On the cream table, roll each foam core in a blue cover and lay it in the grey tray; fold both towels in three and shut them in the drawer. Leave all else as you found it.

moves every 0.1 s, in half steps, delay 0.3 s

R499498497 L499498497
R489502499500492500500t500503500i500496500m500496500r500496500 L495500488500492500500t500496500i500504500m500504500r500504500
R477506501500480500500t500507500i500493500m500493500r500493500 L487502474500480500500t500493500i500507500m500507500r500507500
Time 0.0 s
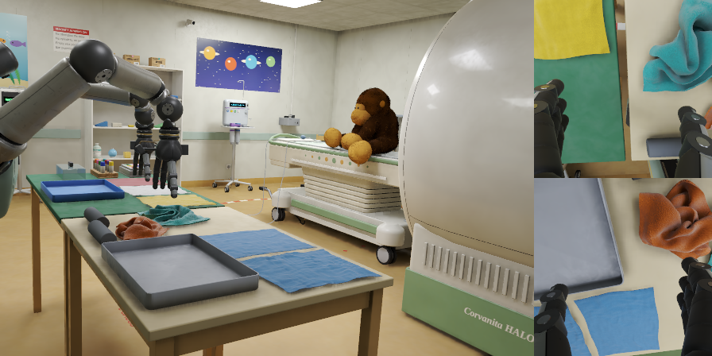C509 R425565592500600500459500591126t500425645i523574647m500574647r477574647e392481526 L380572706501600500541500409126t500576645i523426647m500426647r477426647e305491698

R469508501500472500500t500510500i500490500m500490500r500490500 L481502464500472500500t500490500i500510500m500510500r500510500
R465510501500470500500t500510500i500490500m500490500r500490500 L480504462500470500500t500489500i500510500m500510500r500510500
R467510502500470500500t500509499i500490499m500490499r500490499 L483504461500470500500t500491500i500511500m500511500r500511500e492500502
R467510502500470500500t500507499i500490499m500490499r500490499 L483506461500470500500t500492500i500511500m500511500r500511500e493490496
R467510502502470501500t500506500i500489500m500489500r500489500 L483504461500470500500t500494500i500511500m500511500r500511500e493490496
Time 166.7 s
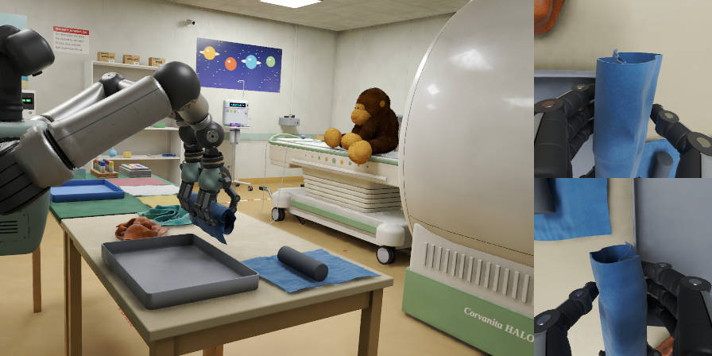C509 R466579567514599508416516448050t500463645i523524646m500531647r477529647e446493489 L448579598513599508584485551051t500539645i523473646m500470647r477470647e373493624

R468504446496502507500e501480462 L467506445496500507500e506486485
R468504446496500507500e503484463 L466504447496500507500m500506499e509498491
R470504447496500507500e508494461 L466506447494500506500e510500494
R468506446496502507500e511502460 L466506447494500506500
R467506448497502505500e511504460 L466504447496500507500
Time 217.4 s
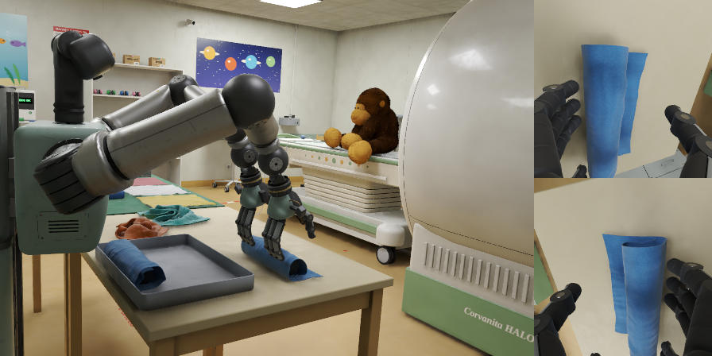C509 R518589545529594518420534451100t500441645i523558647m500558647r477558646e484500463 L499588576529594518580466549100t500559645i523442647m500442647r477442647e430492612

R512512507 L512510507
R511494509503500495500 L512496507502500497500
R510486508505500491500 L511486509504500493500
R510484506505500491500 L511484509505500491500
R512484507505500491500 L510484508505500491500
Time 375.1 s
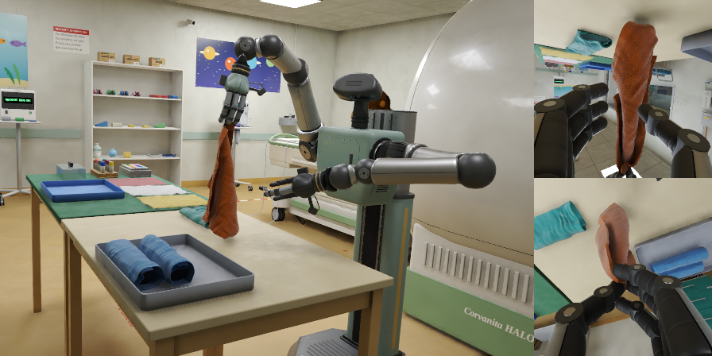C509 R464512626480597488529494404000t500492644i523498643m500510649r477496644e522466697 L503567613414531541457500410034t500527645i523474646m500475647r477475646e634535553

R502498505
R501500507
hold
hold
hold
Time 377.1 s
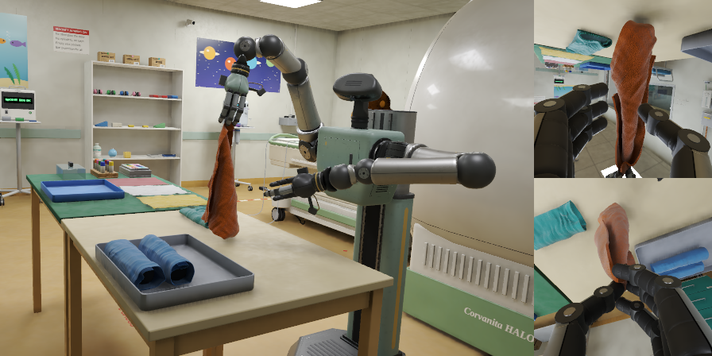C509 R464512627480597488529494405000t500492644i523498643m500510649r477496644e522466698 L503567613414531541457500410034t500527645i523474646m500475647r477475646e634535553

hold
hold
hold
hold
hold
hold
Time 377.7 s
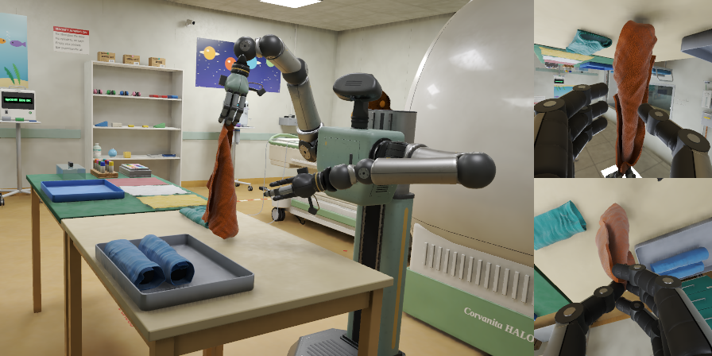C509 R464512627480597488529494405000t500492644i523498643m500510649r477496644e522466698 L503567613414531541457500410034t500527645i523474646m500475647r477475646e634535553

hold
hold
hold
hold
L488492514498496492500
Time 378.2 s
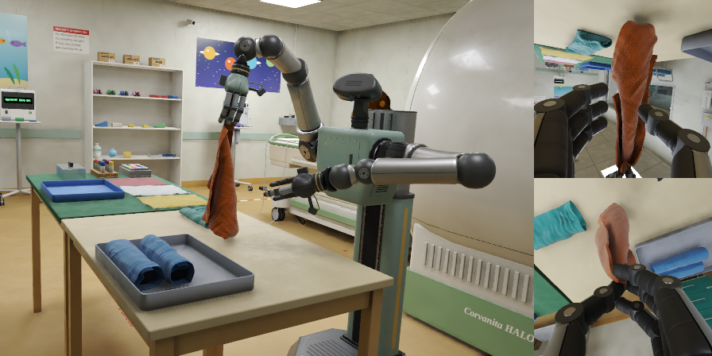C509 R464512627480597488529494405000t500492644i523498643m500510649r477496644e522466698 L503567613414531541457500410034t500527645i523474646m500475647r477475646e634535553

L475488525493494484500
R500498504 L469486531492494482500
L469486531492492482500e417442497
L471486532492492482500
L474486531492492482500
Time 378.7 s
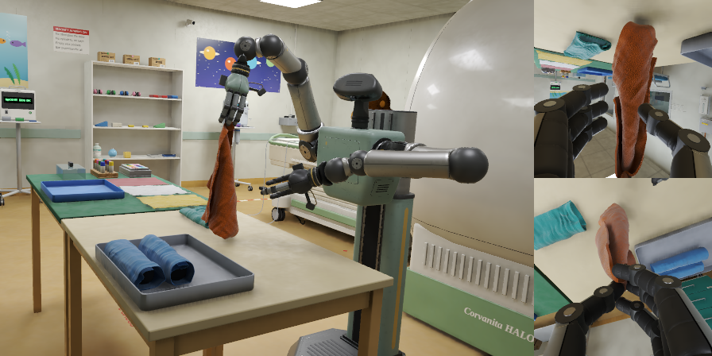C509 R464512626480597488529494405000t500492644i523498643m500510649r477496644e522466698 L500566616416538538459500409034t500527645i523474646m500475647r477475646e628532551

L474488534493488487500
L473488536497484494500
L473490540499482497500
L473490540498480499500
L474490538498478499500
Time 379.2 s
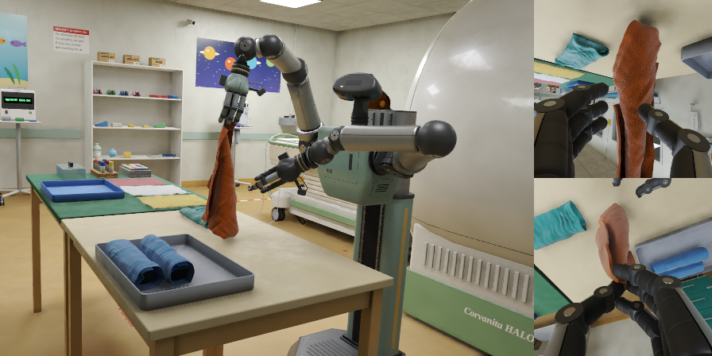C509 R464512626480597488529494405000t500492644i523498643m500510649r477496644e522466698 L492563624419552527468500405034t500527645i523474646m500475647r477475646e607516553

L476490535500478500500e421444547
L481492530500480504500e432450549
L484494525500480509500
L486496522499480511500
L484494521498480512500
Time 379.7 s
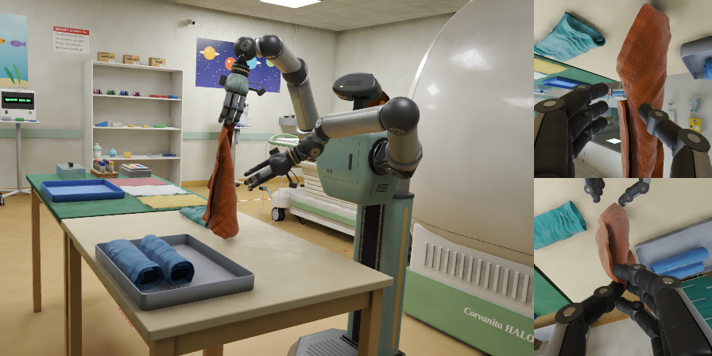C509 R464512627480597488529494405000t500492644i523498643m500510649r477496644e522466698 L485561633416553511486500401034t500527645i523474646m500475647r477475646e585502562

L487494520499480513500
L488494518498478515500
L489494516498478515500
L489496516499480513500e443454615
L491496511499480513500e456450629
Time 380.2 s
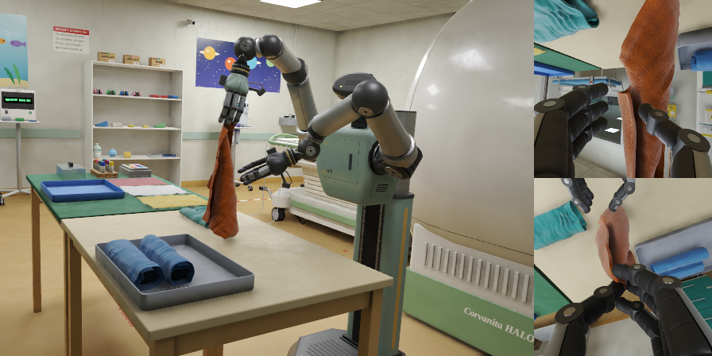C509 R464512627480597488529494405000t500492644i523498643m500510649r477496644e522466697 L480559638410543495505499400034t500527645i523474646m500475647r477475646e567491578

L493496508499482513500e466460627
L497496505500488509500e480480581
hold
hold
hold
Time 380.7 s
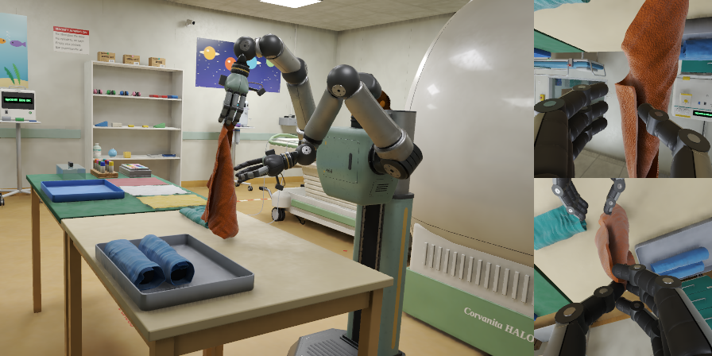C509 R464512627480597488529494405000t500492644i523498643m500510649r477496644e522466698 L477558641407531479522499402034t500527645i523474646m500475647r477475646e553479610

hold
hold
R503498504
hold
hold
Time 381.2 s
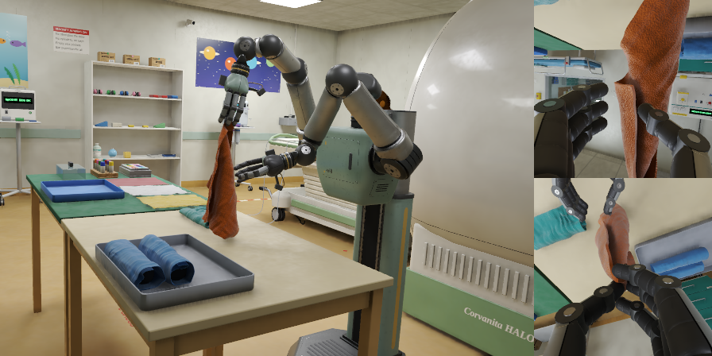C509 R464512627480597488529494405000t500492644i523498643m500510649r477496644e522466698 L477558640408531478523500403034t500527645i523474646m500475647r477475646e553478614

hold
hold
hold
hold
hold
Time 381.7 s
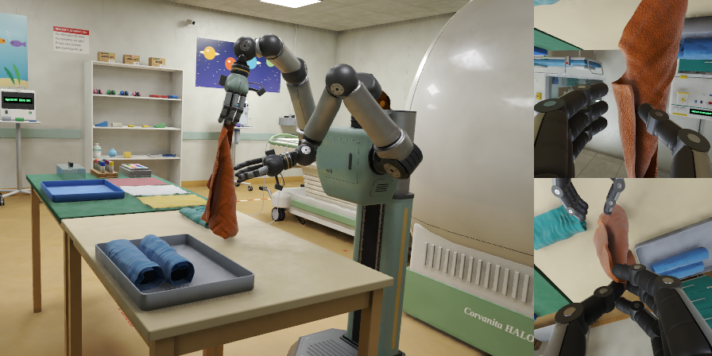C509 R464512627480597488529494405000t500492644i523498643m500510649r477496644e522466698 L477558640408531478523500403034t500527645i523474646m500475647r477475646e553478613

hold
hold
hold
hold
L494500499e502500497
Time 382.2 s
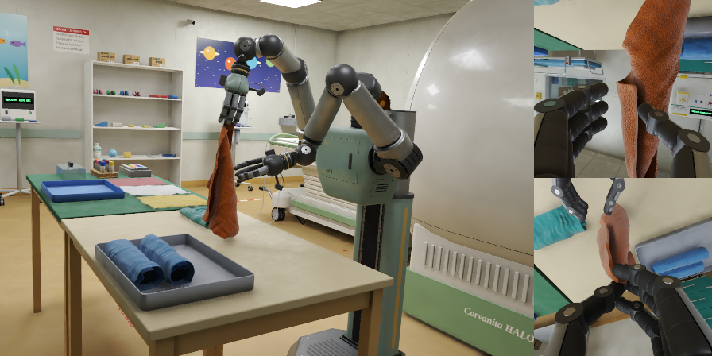C509 R464512627480597488529494405000t500492644i523498643m500510649r477496644e522466698 L477558640408531478523500403034t500527645i523474646m500475647r477475646e553478613

L485500494e506498497
L482500495e505498496
L481498496e504500497
L485500498
L487500499
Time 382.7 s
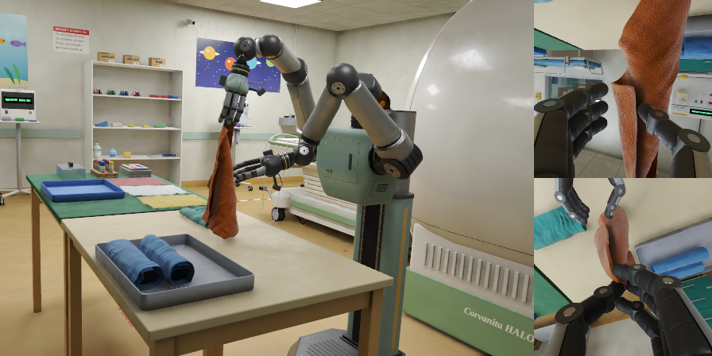C509 R464512627481597488529494405000t500492644i523498643m500510649r477496644e522466698 L475559639408531478523500403034t500527645i523474646m500475647r477475646e553477614

L488498498
L488498500
L488498500
L490498501
L490498501
